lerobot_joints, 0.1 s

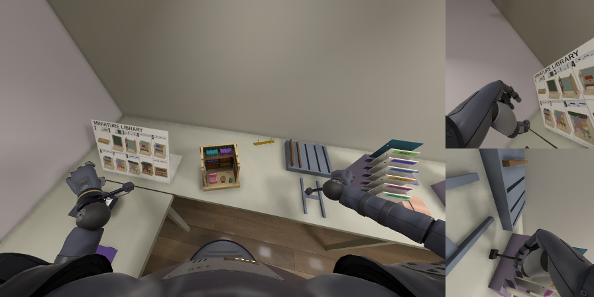R joints 12 67 -53 98 -8 -74 57, 414 -564 72, -15 -76 -64, 97 -22 4, 0, tips 15 38 124, 17 54 126, 6 43 67, -9 40 59, -21 40 54. L joints -34 24 16 129 -42 -46 70, 400 478 220, 54 45 -71, -54 -45 -71, 28, tips 14 -18 124, 15 -76 126, 6 -44 74, -10 -40 66, -21 -39 60. Torso joints 798. Base. Head 0 52. Camera 125 0 722, 61 0 -79, 0 -100 0
{"right_j1.pos": 12.1, "right_j2.pos": 67.1, "right_j3.pos": -53.4, "right_j4.pos": 98.2, "right_j5.pos": -8.4, "right_j6.pos": -73.9, "right_j7.pos": 57.0, "right_grip.pos": 0, "right_thumb_x.pos": 15.1, "right_thumb_y.pos": 38.1, "right_thumb_z.pos": 124.1, "right_index_x.pos": 16.8, "right_index_y.pos": 53.9, "right_index_z.pos": 125.5, "right_middle_x.pos": 6.1, "right_middle_y.pos": 43.4, "right_middle_z.pos": 66.8, "right_ring_x.pos": -9.5, "right_ring_y.pos": 40.4, "right_ring_z.pos": 59.3, "right_little_x.pos": -21.1, "right_little_y.pos": 39.7, "right_little_z.pos": 54.0, "left_j1.pos": -34.0, "left_j2.pos": 23.6, "left_j3.pos": 16.2, "left_j4.pos": 129.5, "left_j5.pos": -41.8, "left_j6.pos": -45.9, "left_j7.pos": 70.4, "left_grip.pos": 29, "left_thumb_x.pos": 14.4, "left_thumb_y.pos": -17.6, "left_thumb_z.pos": 124.4, "left_index_x.pos": 14.9, "left_index_y.pos": -76.4, "left_index_z.pos": 125.7, "left_middle_x.pos": 6.3, "left_middle_y.pos": -43.8, "left_middle_z.pos": 73.8, "left_ring_x.pos": -9.9, "left_ring_y.pos": -40.3, "left_ring_z.pos": 65.9, "left_little_x.pos": -21.2, "left_little_y.pos": -38.8, "left_little_z.pos": 59.9, "t1.pos": 797.7, "forward.pos": 0.0, "left.pos": 0.0, "turn_left.pos": 0.0, "pan.pos": 0.1, "tilt.pos": 52.1}

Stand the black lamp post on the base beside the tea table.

{"right_j1.pos": 12.2, "right_j2.pos": 68.3, "right_j3.pos": -52.9, "right_j4.pos": 99.9, "right_j5.pos": -7.5, "right_j6.pos": -74.6, "right_j7.pos": 56.5, "right_grip.pos": 0, "right_thumb_x.pos": 16.1, "right_thumb_y.pos": 44.8, "right_thumb_z.pos": 122.2, "right_index_x.pos": 17.5, "right_index_y.pos": 48.1, "right_index_z.pos": 122.9, "right_middle_x.pos": 6.0, "right_middle_y.pos": 43.9, "right_middle_z.pos": 65.7, "right_ring_x.pos": -10.5, "right_ring_y.pos": 41.4, "right_ring_z.pos": 57.7, "right_little_x.pos": -20.9, "right_little_y.pos": 40.2, "right_little_z.pos": 53.0, "left_j1.pos": -34.0, "left_j2.pos": 23.6, "left_j3.pos": 16.3, "left_j4.pos": 129.5, "left_j5.pos": -41.8, "left_j6.pos": -45.9, "left_j7.pos": 70.4, "left_grip.pos": 28, "left_thumb_x.pos": 14.5, "left_thumb_y.pos": -17.6, "left_thumb_z.pos": 124.4, "left_index_x.pos": 15.3, "left_index_y.pos": -75.9, "left_index_z.pos": 125.7, "left_middle_x.pos": 6.3, "left_middle_y.pos": -44.0, "left_middle_z.pos": 73.5, "left_ring_x.pos": -9.9, "left_ring_y.pos": -40.4, "left_ring_z.pos": 65.9, "left_little_x.pos": -20.9, "left_little_y.pos": -38.7, "left_little_z.pos": 59.9, "t1.pos": 797.7, "forward.pos": 0.1, "left.pos": 0.0, "turn_left.pos": 0.0, "pan.pos": 0.2, "tilt.pos": 52.1}
